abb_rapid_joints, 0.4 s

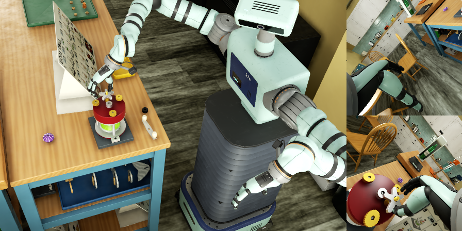R joints 105 64 -88 98 93 -71 81, 602 -170 176, 0 0 -100, 100 7 0, 40, tips 12 11 105, 20 64 105, 5 65 105. L joints -28 84 66 123 121 -99 52, 356 448 248, 0 0 -100, -100 0 0, 81, tips 13 10 103, 18 -89 104, 3 -90 105. Torso joints 213. Base. Camera 854 865 1188, -33 -60 -73, -91 40 8
T_ROB_R: MoveAbsJ [105.3,64.0,-88.1,98.4,92.7,-71.3,81.0], vmax, fine, tool0;
T_ROB_R: g_MoveTo 40.5;
T_ROB_R: Set_thumb [12.5,11.3,104.6];
T_ROB_R: Set_index [19.8,64.1,105.2];
T_ROB_R: Set_middle [5.3,64.7,105.3];
T_ROB_L: MoveAbsJ [-27.9,83.7,65.9,122.8,121.2,-98.7,52.5], vmax, fine, tool0;
T_ROB_L: g_MoveTo 80.6;
T_ROB_L: Set_thumb [12.7,10.3,103.3];
T_ROB_L: Set_index [17.8,-89.0,104.3];
T_ROB_L: Set_middle [3.4,-89.5,105.3];
Set_torso [213.2];
Set_base [0.0,0.0,0.0];

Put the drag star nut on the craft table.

T_ROB_R: MoveAbsJ [104.6,65.2,-87.0,100.4,92.9,-69.5,76.8], vmax, fine, tool0;
T_ROB_R: g_MoveTo 18.6;
T_ROB_R: Set_thumb [13.3,27.8,102.2];
T_ROB_R: Set_index [19.3,54.9,104.2];
T_ROB_R: Set_middle [5.3,55.1,103.5];
Set_base [0.0,0.2,0.0];
